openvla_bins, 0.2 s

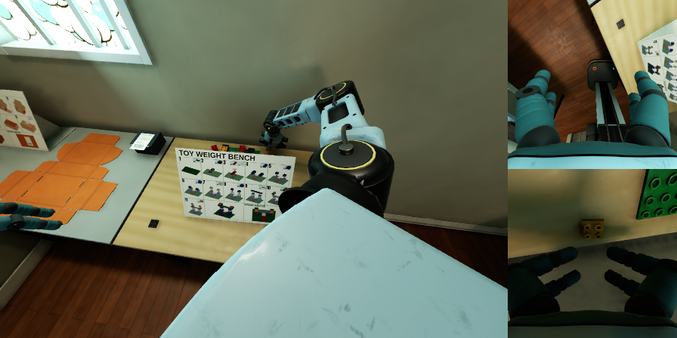R 106 -132 909, 11 29 95, -94 -28 20, 32, tips 19 -24 109, 19 24 109, -19 24 109, -19 -24 109. L -413 131 275, 0 59 81, 62 -64 46, 112, tips 19 66 131, 19 -66 131, -19 -66 131, -19 66 131. Base. Head -52 54. Camera 1483, 0 -59 -81

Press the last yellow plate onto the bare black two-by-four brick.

128 129 129 128 128 128 74 128 128 128 128 128 128 128 128 128 128 128 128 128 128 128 128 128 128 255 128 128 128 128 128 128 128 128 128 128 128 128 128 128 128 128 128
